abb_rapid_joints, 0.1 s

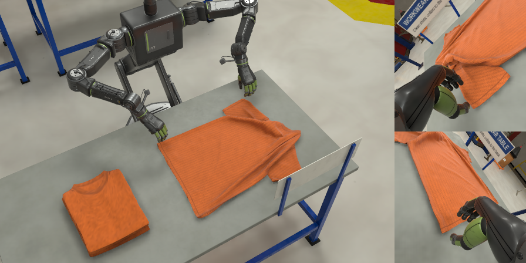R joints 90 61 -94 99 87 -49 4, 534 -247 97, 0 0 -100, 82 58 0, 43, tips 15 18 124, 21 76 125, 4 76 125, -13 76 122, -28 78 110. L joints 109 64 -118 114 -118 53 -123, 500 272 93, 0 0 -100, -100 9 1, 42, tips 15 -18 124, 21 -76 125, 4 -76 125, -13 -76 121, -28 -78 110. Torso joints 354. Base. Camera 1802 -744 1721, -56 32 -77, 50 86 -1
T_ROB_R: MoveAbsJ [90.2,60.5,-94.0,98.8,87.0,-49.0,4.1], vmax, fine, tool0;
T_ROB_R: g_MoveTo 42.7;
T_ROB_R: Set_thumb [15.3,18.1,124.2];
T_ROB_R: Set_index [21.0,75.8,125.4];
T_ROB_R: Set_middle [4.1,75.8,125.4];
T_ROB_R: Set_ring [-12.6,76.4,121.5];
T_ROB_R: Set_little [-28.0,77.9,109.6];
T_ROB_L: MoveAbsJ [109.1,63.6,-117.9,114.3,-117.8,52.8,-122.9], vmax, fine, tool0;
T_ROB_L: g_MoveTo 42.2;
T_ROB_L: Set_thumb [14.7,-18.4,123.9];
T_ROB_L: Set_index [21.0,-75.5,125.1];
T_ROB_L: Set_middle [4.3,-75.6,124.9];
T_ROB_L: Set_ring [-12.8,-76.2,121.4];
T_ROB_L: Set_little [-27.7,-78.0,109.6];
Set_torso [354.2];
Set_base [0.0,0.0,0.0];

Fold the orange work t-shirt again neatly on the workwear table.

T_ROB_R: MoveAbsJ [87.4,58.5,-94.7,97.8,83.8,-46.0,6.0], vmax, fine, tool0;
T_ROB_R: g_MoveTo 42.9;
T_ROB_R: Set_thumb [15.5,17.9,124.2];
T_ROB_R: Set_index [21.0,75.9,125.4];
T_ROB_R: Set_middle [4.1,75.9,125.4];
T_ROB_R: Set_ring [-12.6,76.6,121.5];
T_ROB_R: Set_little [-28.0,78.1,109.6];
T_ROB_L: MoveAbsJ [105.4,63.2,-118.5,112.8,-120.5,48.1,-124.2], vmax, fine, tool0;
T_ROB_L: g_MoveTo 42.3;
T_ROB_L: Set_thumb [14.7,-18.6,123.9];
T_ROB_L: Set_index [21.0,-75.1,125.0];
T_ROB_L: Set_middle [4.3,-75.2,124.9];
T_ROB_L: Set_ring [-12.7,-76.3,121.4];
T_ROB_L: Set_little [-27.6,-78.2,109.6];
Set_base [0.2,0.0,0.0];
